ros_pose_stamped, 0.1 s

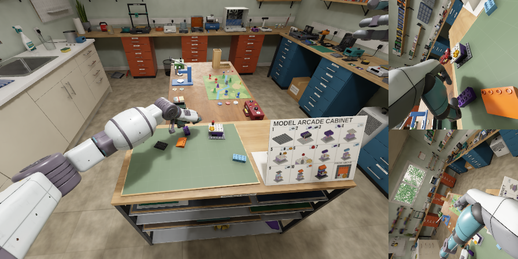R 519 -417 618, 72 69 -12, 61 -70 -38, 119, tips 21 -14 152, 30 130 154, 6 130 155. L 827 -22 63, 46 7 -89, -25 97 -6, 26, tips 24 -26 134, 25 -91 135, 8 -54 93. Camera 140 -6 670, 73 -5 -69, -7 -100 0
right_pose: {position: {x: 0.5187, y: -0.4169, z: 0.6178}, orientation: {x: -0.734, y: -0.139, z: -0.556, w: 0.363}}
right_gripper: {position: 0.1190}
right_thumb: {thumb_x: 0.0213, thumb_y: -0.0136, thumb_z: 0.1519}
right_index: {index_x: 0.0300, index_y: 0.1296, index_z: 0.1536}
right_middle: {middle_x: 0.0057, middle_y: 0.1302, middle_z: 0.1545}
left_pose: {position: {x: 0.8267, y: -0.0215, z: 0.0632}, orientation: {x: -0.130, y: 0.962, z: 0.003, w: 0.240}}
left_gripper: {position: 0.0264}
left_thumb: {thumb_x: 0.0238, thumb_y: -0.0255, thumb_z: 0.1339}
left_index: {index_x: 0.0246, index_y: -0.0905, index_z: 0.1352}
left_middle: {middle_x: 0.0080, middle_y: -0.0542, middle_z: 0.0926}

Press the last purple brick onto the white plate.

right_pose: {position: {x: 0.5193, y: -0.4171, z: 0.6171}, orientation: {x: -0.735, y: -0.139, z: -0.556, w: 0.363}}
left_pose: {position: {x: 0.8271, y: -0.0105, z: 0.0516}, orientation: {x: -0.112, y: 0.960, z: 0.003, w: 0.258}}
left_gripper: {position: 0.0266}
left_thumb: {thumb_x: 0.0238, thumb_y: -0.0253, thumb_z: 0.1336}
left_index: {index_x: 0.0247, index_y: -0.0912, index_z: 0.1352}
left_middle: {middle_x: 0.0080, middle_y: -0.0542, middle_z: 0.0927}
